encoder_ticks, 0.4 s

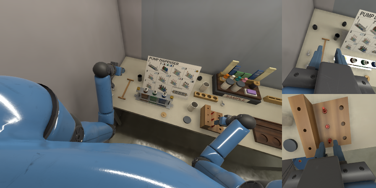R joints 32 8 101 8 -96 -31, 473 -427 901, 25 0 -97, 0 -100 0, 25. L joints 17 9 133 11 -97 -9, 543 312 1122, 71 2 -71, 3 -100 0, 38. Torso joints 742. Base. Head 18 58. Camera 96 20 1653, 50 16 -85, 31 -95 0
2415,2134,3197,2139,955,1698,25,2239,2150,3559,2169,939,1945,38,742,0,0,2048,2250,2711

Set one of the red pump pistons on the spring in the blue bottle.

2416,2133,3190,2142,966,1696,25,2239,2150,3559,2168,939,1945,38,742,0,0,2048,2249,2711
